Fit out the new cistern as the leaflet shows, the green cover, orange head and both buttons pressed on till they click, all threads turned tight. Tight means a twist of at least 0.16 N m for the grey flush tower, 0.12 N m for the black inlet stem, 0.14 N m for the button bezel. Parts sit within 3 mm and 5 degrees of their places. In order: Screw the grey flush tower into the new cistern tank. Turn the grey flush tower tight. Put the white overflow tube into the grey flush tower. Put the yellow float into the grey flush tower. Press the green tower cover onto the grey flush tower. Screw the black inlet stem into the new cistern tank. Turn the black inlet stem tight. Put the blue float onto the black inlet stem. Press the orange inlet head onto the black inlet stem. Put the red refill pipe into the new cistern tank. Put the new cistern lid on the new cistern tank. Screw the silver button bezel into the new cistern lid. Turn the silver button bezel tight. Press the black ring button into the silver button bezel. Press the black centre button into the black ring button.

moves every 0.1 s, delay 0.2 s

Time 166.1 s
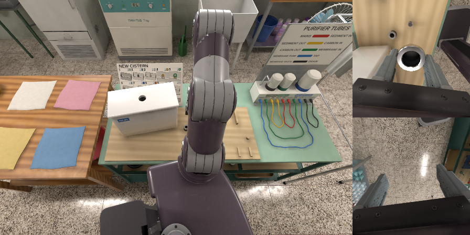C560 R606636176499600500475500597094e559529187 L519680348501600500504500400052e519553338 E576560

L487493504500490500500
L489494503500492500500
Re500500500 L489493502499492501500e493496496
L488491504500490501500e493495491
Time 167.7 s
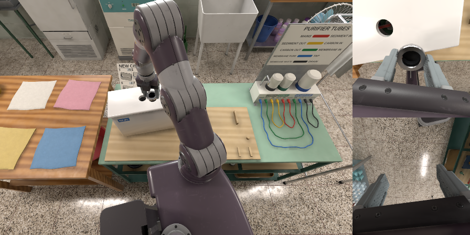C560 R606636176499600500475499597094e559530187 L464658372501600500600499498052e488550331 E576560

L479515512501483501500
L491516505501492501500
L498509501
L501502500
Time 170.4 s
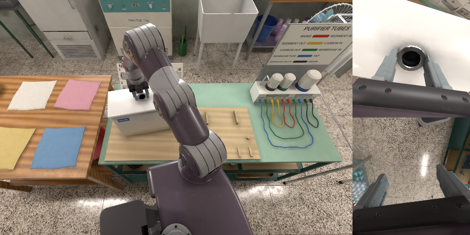C560 R606636177499600500475500597094e559530187 L453675379501600500597499524052e480566340 E576560

L501500499501555500500
L501499499501556500500
L501499499501556500500
L501499499501556500500
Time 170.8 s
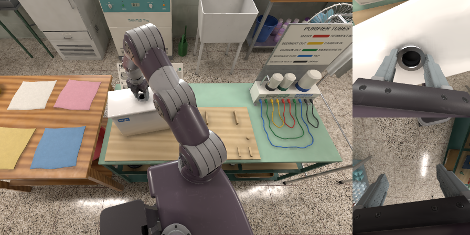C560 R606636177499600500475500597094e559530187 L453675379501600500586499449052e480566340 E576560

L501499499501555501500
L501499499501555501500
L501499499501555500500
L501499499502555500500
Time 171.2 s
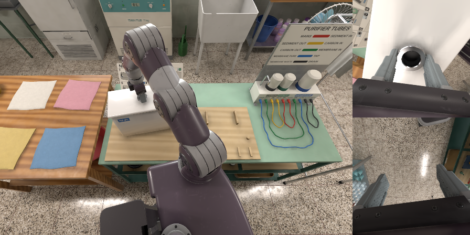C560 R606636176499600500475500597094e559530186 L453675379501600500531499405052e480566340 E576560

L501499498502555500500
L501499498502555500500
L501499498501555500500
L501499498501555500500
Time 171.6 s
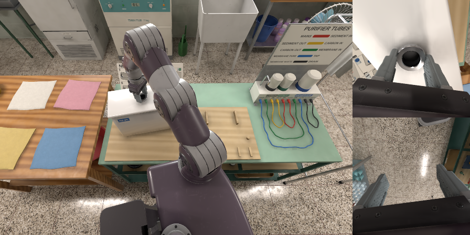C560 R606636176499600500475500597094e559530186 L453675379500600499452500412052e480566340 E576560

L501499498501554499500
L501499498501554499500
L501499498501555499500
L501499498501555499500
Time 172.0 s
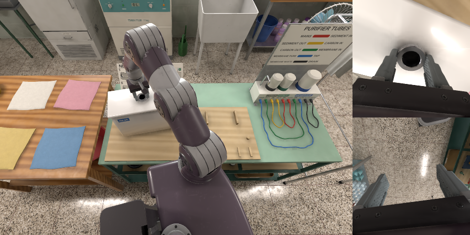C560 R606636176499600500475500597094e559530186 L453675379500600500401500484052e480566340 E576560

L501499498500556499500
L501499498500555500500
L501499498500555500500
L501499498500555500500
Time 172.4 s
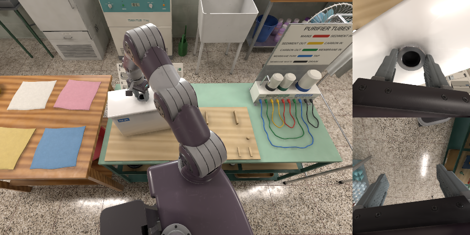C560 R606636176499600500475500597094e559530186 L453675379500600500421500561052e480566340 E576560

L501499498501555500500
L501499498501555500500
L501499498501555500500
L501499498501555500500
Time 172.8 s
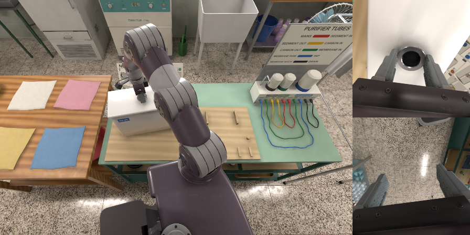C560 R606636176499600500475500597094e559530186 L453675379500600500479500598052e480566340 E576560

L501499499501551500500
L501499499501532500500
L501499499501512500511
hold
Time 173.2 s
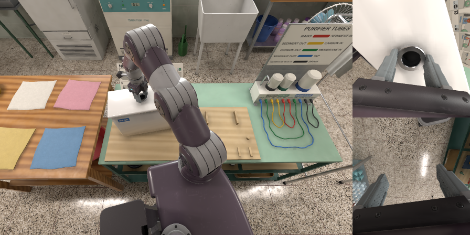C560 R606636176499600500475500597094e559530186 L453675379500600499560500580052e480567340 E576560

hold
hold
L500499499500496500500
L500499499500477500500
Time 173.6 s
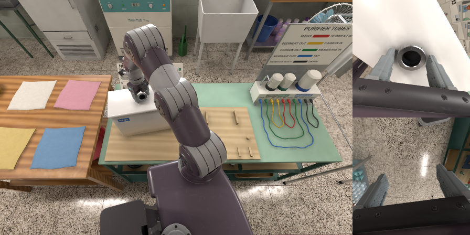C560 R606636176499600500475500597094e559530187 L453675379501600500563500577063e480567340 E576560

L501499499500457500500
L501498499500447500500
L501498499499444500500
L500499499499444500500
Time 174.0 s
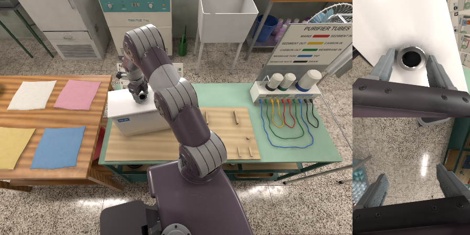C560 R606636176499600500475500597094e559530186 L453675379501600500527500596063e480567340 E576560

L501499500499444500500
L501499499499444500500
L501499499499445500500
L501499499500445500500
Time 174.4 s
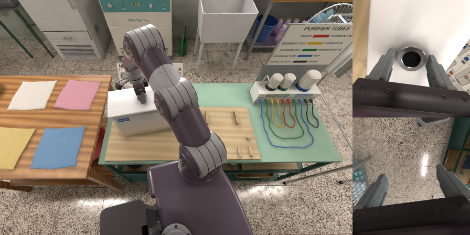C560 R606636176499600500475500597094e559530187 L453675379501600500447500585063e480567340 E576560

L501499499500444500500
L501499498499444500500
L500499499499444500500
L501499500499445500500
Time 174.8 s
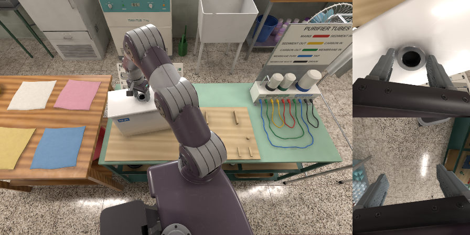C560 R606636176499600500475500597094e559530187 L453675379501600500402501520063e480567340 E576560

L501499499499445500500
L501498499500444500500
L501498499500444500500
L501499499500444500500
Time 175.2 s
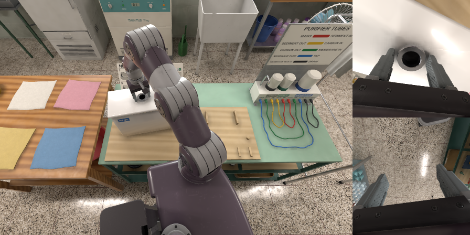C560 R606636176499600500475500597094e559530186 L453675379500600500418500442063e480567340 E576560

L500499499499445500500
L500499499499445500500
L501499499500445500500
L501499499500445500500
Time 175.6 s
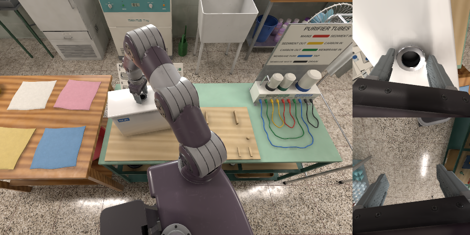C560 R606636176499600500475500597094e559530187 L453675379500600500487500401063e480567340 E576560

L501498499500444500500
L501499499500444500500
L501499499499445500500
L501499499499445500500
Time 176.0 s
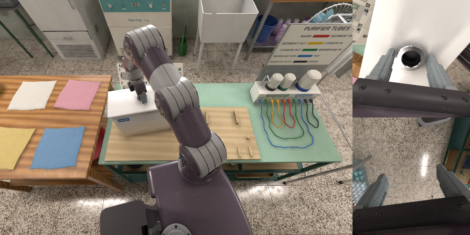C560 R606636176499600500475500597094e559530187 L453675379500600500564500423063e480567339 E576560

L501499499500445500500
L501499499500445500500
L500499499499448500500
L500499499499467500500
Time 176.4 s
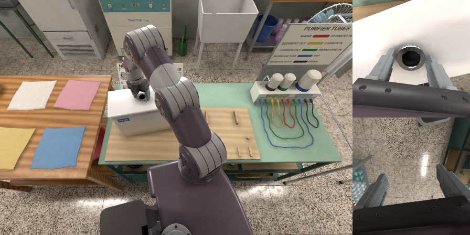C560 R606636176499600500475500597094e559530186 L453675379501600500600499493063e480567339 E576560

L501499499
hold
hold
L501499499500500500460
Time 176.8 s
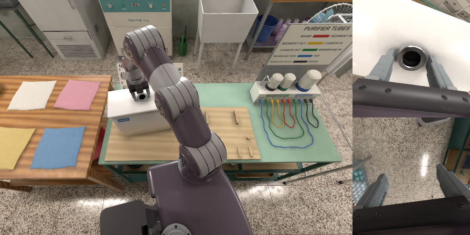C560 R606636176499600500475500597094e559530187 L453675379501600500595499532063e480567339 E576560

L501499499500500500460
L501499499500500500460
L501499499500500501490
L501499499501500501490
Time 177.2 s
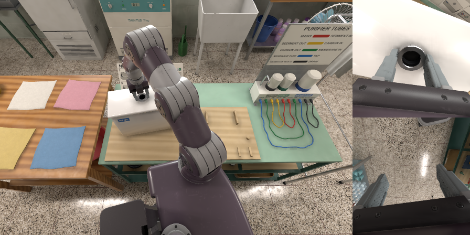C560 R606636176499600500475500597094e559530187 L453675379501600500595499532052e480567340 E576560

L501499499500500500490
L501499499500500500500
hold
hold
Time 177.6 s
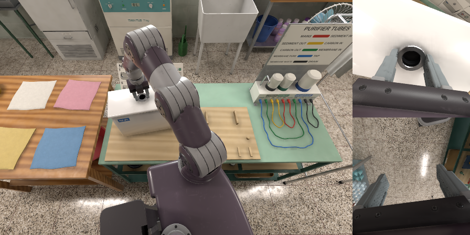C560 R606636176499600500475500597094e559530187 L453675379501600500595499532052e480567339 E576560

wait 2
L501499499500523500500
L501499499501546500500
L501499499501555500500
L501499499501555500500
L501499499501556500500
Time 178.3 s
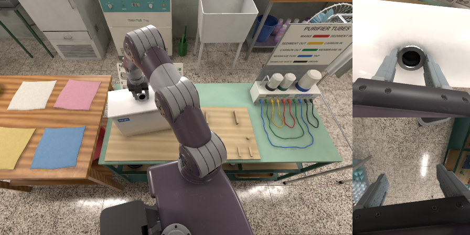C560 R606636176499600500475500597094e559530187 L453675379501600500600499490052e480567340 E576560

L501499499501556500500
L501499499501555500500
L501499499502555500500
L501499499502556499500
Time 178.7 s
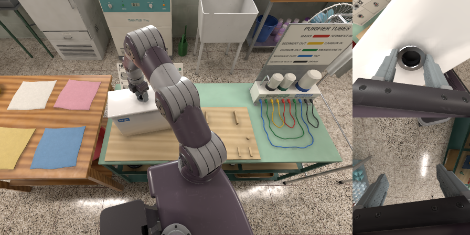C560 R606636176499600500475500597094e559530186 L453675379500600499569499427052e480567339 E576560

L501499499502556500500
L501499499502555500500
L501499499502555500500
L501499498502556500500
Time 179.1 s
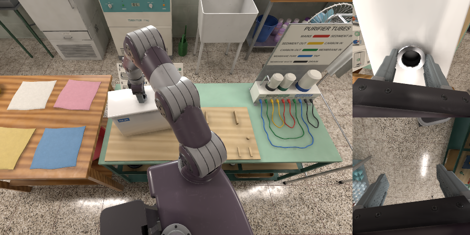C560 R606636176499600500475500597094e559530186 L453675379500600499484499401052e480567339 E576560

L501499498502555499500
L501499498502555499500
L501499498501556499500
L501499498501556499500
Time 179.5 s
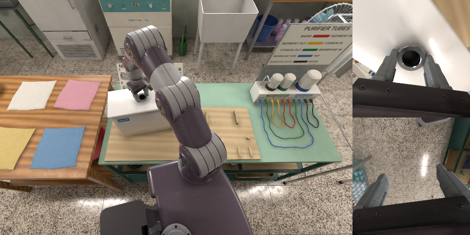C560 R606636176499600500475500597094e559530186 L453675379499600499417499444052e480567339 E576560

L501499498501555499500
L501499498501555499500
L501499498500556499500
L501499498500556499500
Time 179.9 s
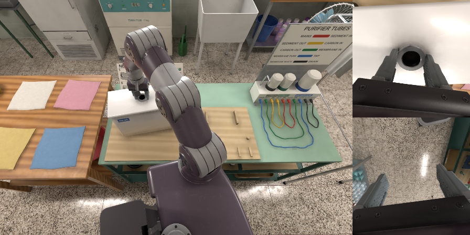C560 R606636176499600500475500597094e559530186 L453675379499600500403499523052e481567339 E576560

L501499498500556499500
L500499498500555499500
L500499498500555499500
L500499498500556500500
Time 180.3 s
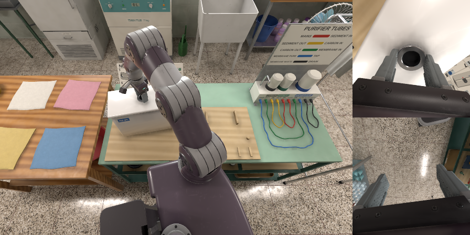C560 R606636176499600500475500597094e559530186 L453676379500600500450500587052e481567339 E576560

L500499498501556500500
L500499498501555500500
L500499499501551500500
L500499499501533500500
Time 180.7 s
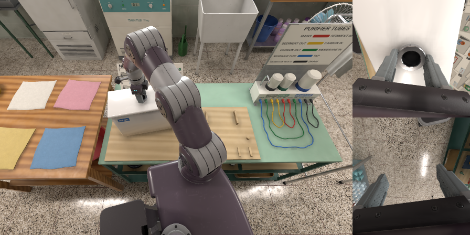C560 R606636176499600500475500597094e559530186 L453676379500600500529500596052e480568339 E576560

L500499499501512500512
hold
hold
hold
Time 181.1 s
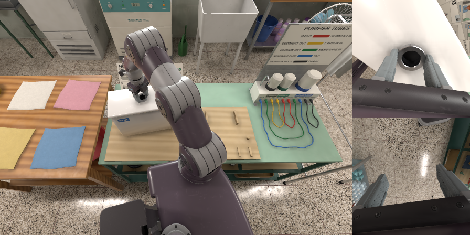C560 R606636176499600500475500597094e559530186 L453676379500600500564500577064e480568339 E576560

L501499499500497500500
L501499499500480500500
L501498499500461500500
L501498499500451500500
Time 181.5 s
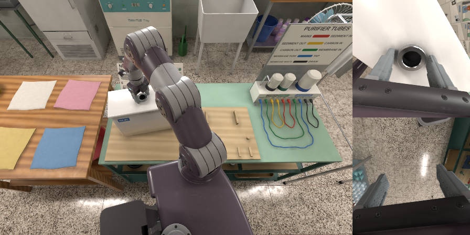C560 R606636176499600500475500597094e559530187 L453676379500600500560500580064e480568339 E576560

L501499499499449500500
L501499499499449500500
L501499499499450500500
L501499499500450500500
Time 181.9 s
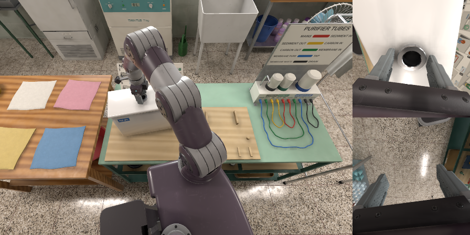C560 R606636176499600500475500597094e559530187 L453676379500600500493500600064e481568339 E576560

L501499499500450500500
L501499499499450500500
L501499499499453500500
L501499499500470500500
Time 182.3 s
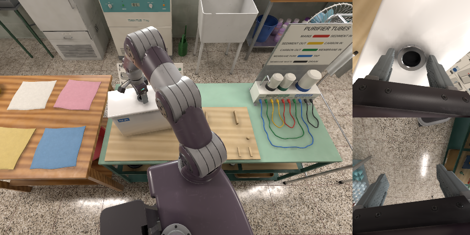C560 R606636176499600500475500597094e559530187 L453675379500600500428500569064e481568339 E576560

hold
hold
hold
L500499499500500500460
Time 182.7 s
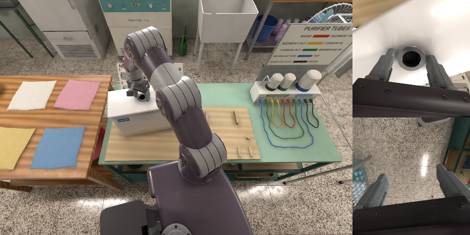C560 R606636176499600500475500597094e559530187 L453676379500600500408500539064e481568339 E576560

L500499499500500500460
L501499499500500500460
L501499499500500500490
L501499499500500500490
